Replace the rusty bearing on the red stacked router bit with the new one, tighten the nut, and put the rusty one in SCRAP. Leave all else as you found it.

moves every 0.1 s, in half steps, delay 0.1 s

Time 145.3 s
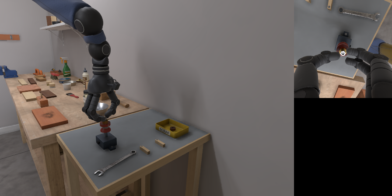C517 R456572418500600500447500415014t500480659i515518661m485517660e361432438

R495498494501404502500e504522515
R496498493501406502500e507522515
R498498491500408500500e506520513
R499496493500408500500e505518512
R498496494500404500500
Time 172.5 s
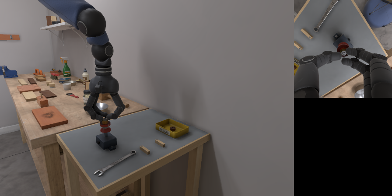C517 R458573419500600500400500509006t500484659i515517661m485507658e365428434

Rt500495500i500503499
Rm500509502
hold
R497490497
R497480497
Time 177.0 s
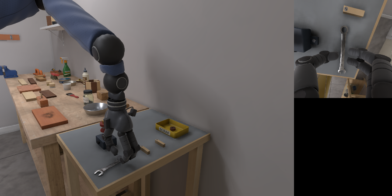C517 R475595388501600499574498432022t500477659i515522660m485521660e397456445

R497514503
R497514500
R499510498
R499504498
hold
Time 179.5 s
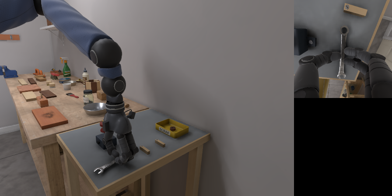C517 R476597388504600496574494433006t500484659i515512660m485513660e394459448

hold
Rt500506497i500495497m500495498
Rt500507496i500494497m500494498e508484491
Rt500508496e513462478
Rm500494497e515454471
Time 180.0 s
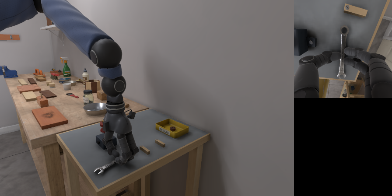C517 R476597388504600496574494433006t500484659i515512660m485512660e394458447

Re517456470
Re516448463
Re517452465
R497496500499500498500e519452460
R496488501e516448457
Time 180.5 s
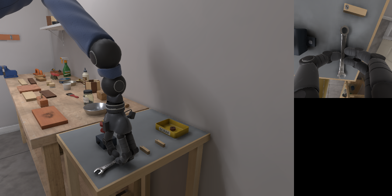C517 R476597388504600496574494433006t500485659i515512661m485513661e397446439

R497468500e498462473
R490450503e477470488
R473438515e452466493
R455434525e429462497
R439434533500498500500e412464498
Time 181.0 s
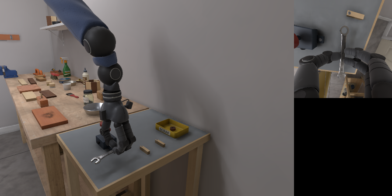C517 R472587390505600496574493433006t500485659i515512661m485513661e392433432

R429432539e401462497
R427432541e395464494
R430436538498498501500e400470490
R437446534e413476490
R449462530e435486492
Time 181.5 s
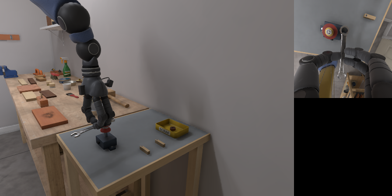C517 R454569401506600495575493434006t500485659i515512661m485513661e363422430

R464488520e466498500
R478506511
R490510503
R496508501
hold
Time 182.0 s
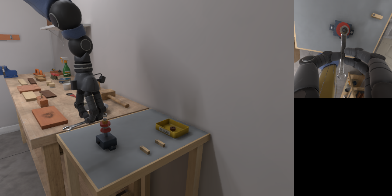C517 R447569405505600495575493434006t500485659i515512661m485513661e352421429

hold
hold
hold
hold
hold
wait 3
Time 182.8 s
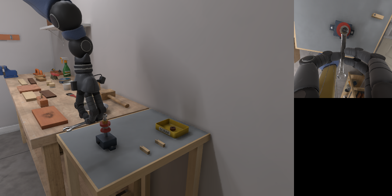C517 R447569405505600495575493434006t500485659i515512661m485513661e352421430

Re509498498
Re514484486
Re521474475
Re522470471
Re520472470
R497498500497498497500e508486485
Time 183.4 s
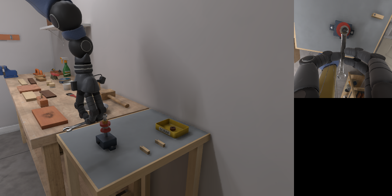C517 R447569405505600495575493434006t500485659i515512661m485513661e355416424

R497500500496496495500e494506505
R499500498496496493500e484516519
R499502498495496491500
hold
R497500497
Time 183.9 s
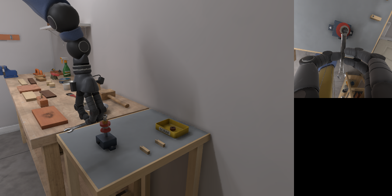C517 R447570405510599493576488437006t500485659i515512661m485513661e352416425

R499502496
hold
R497500500
R497500500
hold
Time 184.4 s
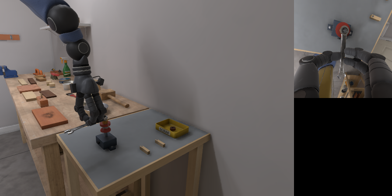C517 R447571404510599492577487437006t500485659i515512661m485513661e352417426

R497500497t500507497i500493496m500493496
hold
R497498500
hold
hold
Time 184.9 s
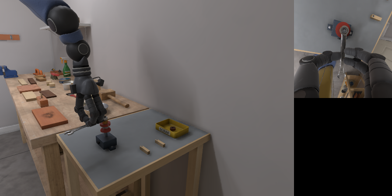C517 R447572404510599492576487437005t500484659i515512661m485513661e352417426

Rt500507496
R497498500t500512492i500489493m500489493
R497500500t500517489i500485491m500485491
R497500497
R497502497t500518489i500484490m500484491
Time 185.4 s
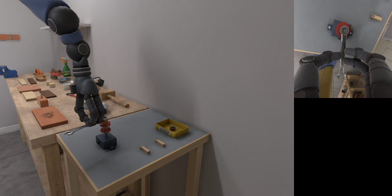C517 R447572404511599492576487437005t500485659i515512661m485513660e352418426

R496500501498506501500
R491498505497514500500
R490496506499518498500e497502500
R488496507500520500500
R490498506500520500500
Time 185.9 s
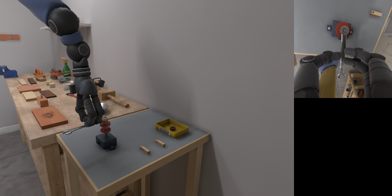C517 R446572406510599490569486429005t500485659i515513661m485513661e351418427

R491498508500520500500
R489496509500520500500
R491496508500520500500
R491498508500520500500
R492498509500520500500
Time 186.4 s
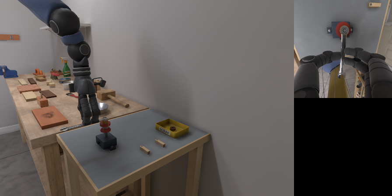C517 R444572408507599488553486416005t500485659i515513661m485513661e350418427

R492496509500520500500e510496497
R492496509500520500500
R494498508500518500500
R492498509500518500500
R493496511500520500500
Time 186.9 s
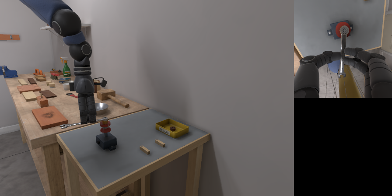C517 R443572411505599487538486409005t500485659i515513661m485513661e350417426

R493498511500520500500
R495498510502520499500
R495498510500520500500
R496498511500520500500
R496498511500522500500e517496496
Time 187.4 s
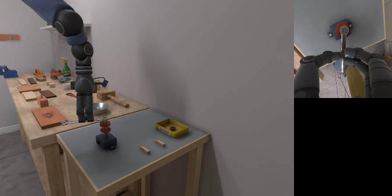C517 R442572414503599486519486403005t500485659i515513661m485513661e351417426

R496498511502520499500m500483489
R496498508502514499500
R497498505500510500500
R497498505500510500500
R497498505500510500500
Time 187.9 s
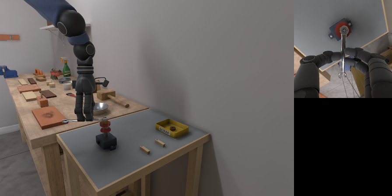C517 R441572415501599486507486401005t500486659i515513661m485514661e353416425

R497498505500510500500
R497498505502508499500
R498498507502508499500
R498498507500510500500
R498498507500510500500
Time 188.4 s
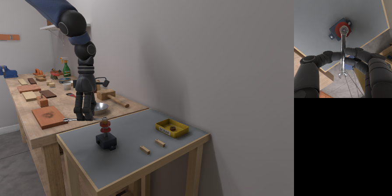C517 R441572417500599486499486401005t500486659i515513661m485514661e354416424

R498498507502510499500
R498498507502510499500
R498498507500510500500
R498498507500510500500
R498498507502512499500
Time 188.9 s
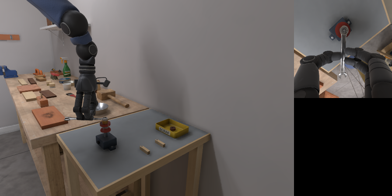C517 R441572418499599486492486401005t500486659i515513661m485514661e354416424

R499498508502512499500
R498498510500512500500t500516490i500483489m500481488e519498497
R497496500500500500500e505502503
Re500506506
R497498500
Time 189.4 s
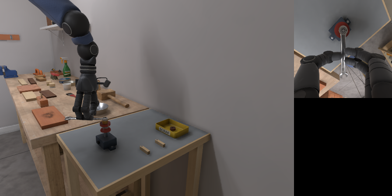C517 R441572418498599486488486402005t500486659i515513661m485515662e356415424

hold
hold
hold
R498496491509486498500
R497496484516474497500t500510494i500488493m500486492
R497496487512480498500t500504498i500496498m500496498
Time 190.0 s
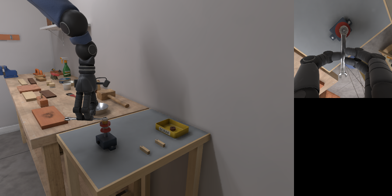C517 R441572417500600490495490401005t500486660i515513661m485514662e355415423

Rt500500499i500501500m500502500
Rt500498499i500503500m500504500
Rt500497499i500504500m500505500
Rt500494500i500506500m500506500
R497498497m500503500
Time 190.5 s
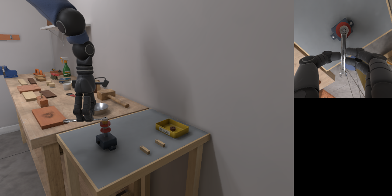C517 R441572417500600493501493400010t500483659i515516661m485517661e355414422

Rt500497500i500502499m500501499
hold
hold
R497496500502500499500
R497500500500500494500
R496504498499500490500e482510510
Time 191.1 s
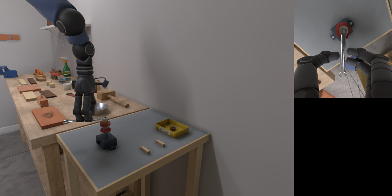C517 R441572416501600494501494400016t500480659i515518660m485519660e355414422

R496506498500500487500e484504506
R496504498501500489500t500505500i500495500m500495500e487500500
R497500497501500492500t500506500
Ri500495500m500494500
Rt500504500i500495500m500494500
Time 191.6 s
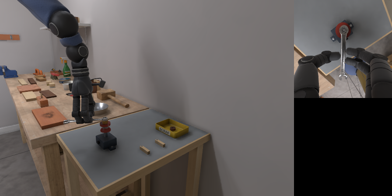C517 R441574416509599494500494400010t500483659i515515660m485516661e350414423

Rt500499500i500495500m500494500
Rt500498499i500495500m500499499
Rt500502498i500499499m500498498
R497500500t500505497i500499498m500498498
Rt500507497i500498498m500496498
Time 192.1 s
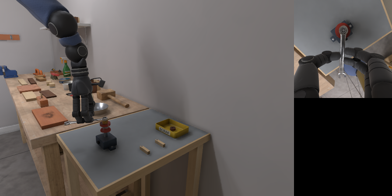C517 R441574416510599494500494400006t500483659i515511661m485512660e349415423

Ri500497498
hold
Rt500505497
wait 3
R497494500501500504500
R499490498501500507500
R499490498501500507500
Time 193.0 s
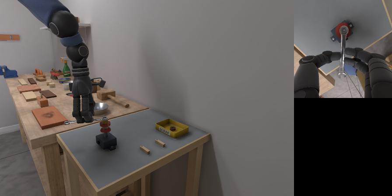C517 R441574416508600494501494400006t500484659i515512660m485513661e350414423

R497488500500500506500
R497488500500500506500
R499488498
R499490498500500503500
R497490497500500503500
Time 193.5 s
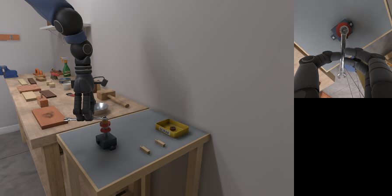C517 R441572416503600494501494400006t500484659i515512661m485512661e354412420

R497492497
Re513496497
R497496500
hold
hold
